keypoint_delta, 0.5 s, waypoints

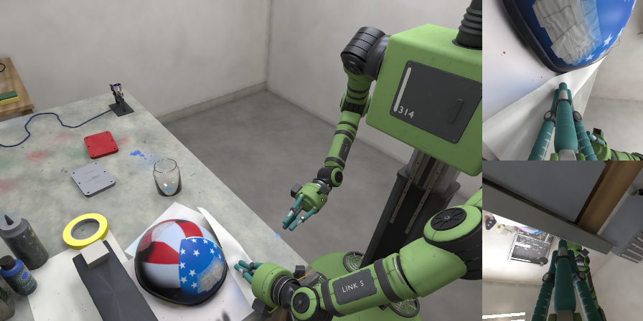R 139 701 588, -66 14 -74, 46 86 -24, 14. L 4 689 443, -58 47 66, -40 -87 27, 3. Camera 708, 0 62 78, 100 -1 0

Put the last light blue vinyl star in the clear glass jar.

R482503478 L500501500497495502501503499
